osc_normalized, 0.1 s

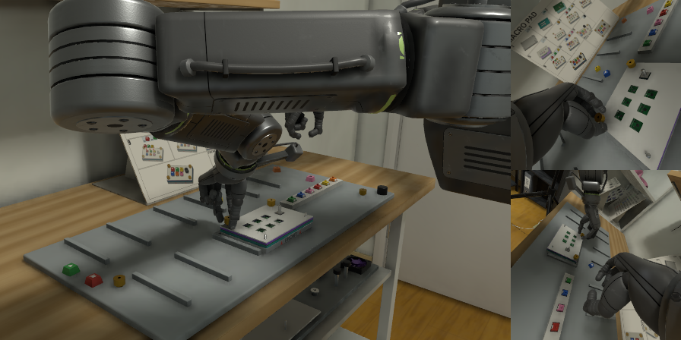R 442 -127 139, 0 0 -100, 34 94 0, 11, tips 15 23 90, 14 56 91, 6 36 62, -8 34 55, -18 33 50. L 431 117 49, 0 0 -100, -90 44 0, 16, tips 12 -24 105, 24 -50 106, 4 -54 106, -8 -35 53, -18 -33 48. Base. Camera -41 673 361, 58 -76 -30, -79 -61 3

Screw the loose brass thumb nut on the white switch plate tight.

[0.000, 0.000, 0.000, 0.000, 0.000, 0.000, 0.74, 0.000, 0.000, 0.000, 0.000, 0.000, 0.000, 0.000, 0.000, 0.000, 0.000, 0.000, 0.000, 0.000, 0.000, 0.000, 0.000, 0.000, 0.000, 0.000, 0.000, 0.000, 0.67, 0.003, -0.010, -0.003, -0.007, 0.005, -0.003, 0.001, 0.008, -0.003, 0.000, 0.000, 0.000, 0.000, 0.000, 0.000, 0.000, 0.000, 0.000]
